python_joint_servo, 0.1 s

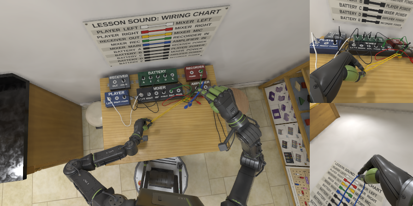R joints 65 28 -25 110 62 -43 12, 530 -37 1373, 57 71 -41, 27 31 91, 0, tips 9 41 125, 17 50 125, 7 45 63, -10 43 56, -22 42 51. L joints 26 57 -62 127 -1 -55 125, 436 148 892, 33 -60 -73, -88 -48 0, 0, tips 15 -41 124, 16 -55 126, 7 -45 63, -10 -43 56, -22 -42 51. Torso joints 468. Base. Camera 335 103 1965, 21 3 -98, 14 -99 0
right.servo_j([1.131, 0.495, -0.441, 1.923, 1.076, -0.755, 0.203])
right.gripper.move(0.000)
right.move_thumb(0.009, 0.041, 0.125)
right.move_index(0.017, 0.050, 0.125)
right.move_middle(0.007, 0.045, 0.063)
right.move_ring(-0.010, 0.043, 0.056)
right.move_little(-0.022, 0.042, 0.051)
left.servo_j([0.446, 1.000, -1.086, 2.220, -0.026, -0.965, 2.187])
left.gripper.move(0.000)
left.move_thumb(0.015, -0.041, 0.124)
left.move_index(0.016, -0.055, 0.126)
left.move_middle(0.007, -0.045, 0.063)
left.move_ring(-0.010, -0.043, 0.056)
left.move_little(-0.022, -0.042, 0.051)
torso.move(0.468)
base.move(0.000, 0.000, 0.000)

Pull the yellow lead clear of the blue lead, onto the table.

right.servo_j([1.132, 0.494, -0.441, 1.923, 1.075, -0.755, 0.203])
right.move_thumb(0.016, 0.059, 0.119)
right.move_index(0.020, 0.036, 0.119)
right.move_ring(-0.010, 0.044, 0.056)
right.move_little(-0.021, 0.042, 0.051)
left.servo_j([0.442, 1.032, -1.087, 2.229, -0.016, -0.946, 2.173])
left.move_thumb(0.017, -0.056, 0.119)
left.move_index(0.018, -0.040, 0.120)
left.move_ring(-0.011, -0.042, 0.056)
left.move_little(-0.021, -0.041, 0.051)
